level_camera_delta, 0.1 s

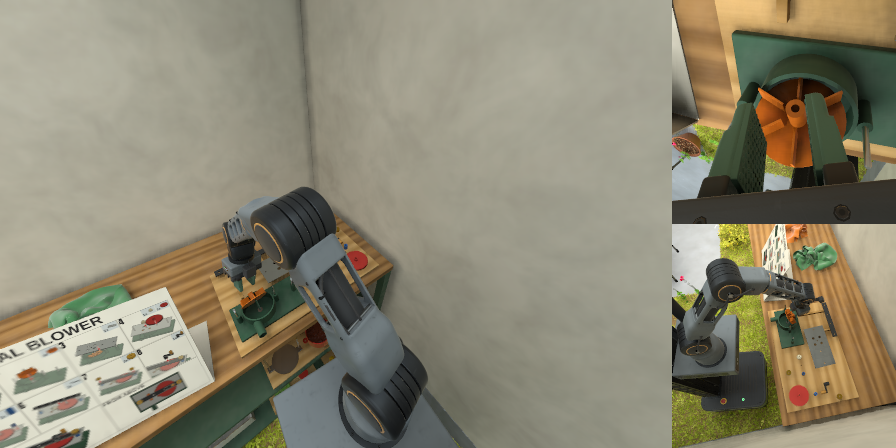R -287 608 395, -13 97 -20, 64 23 73, 30. Base. Camera 737, 0 67 74, 100 0 0

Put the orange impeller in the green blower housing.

R500500500499500500500 B500500500
